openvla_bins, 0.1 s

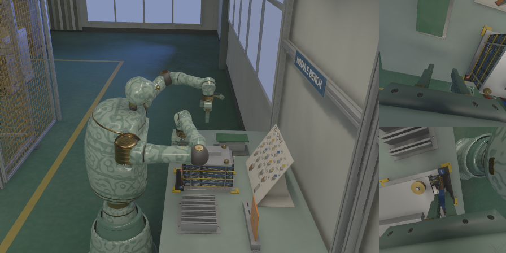R -38 151 1950, -2 91 42, -100 -3 1, 11. L 101 -45 2226, -2 90 43, -1 43 -90, 44. Base. Camera 1155, 2 -90 -43

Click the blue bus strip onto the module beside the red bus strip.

128 131 129 128 128 128 1 128 128 128 128 128 128 102 128 128 128
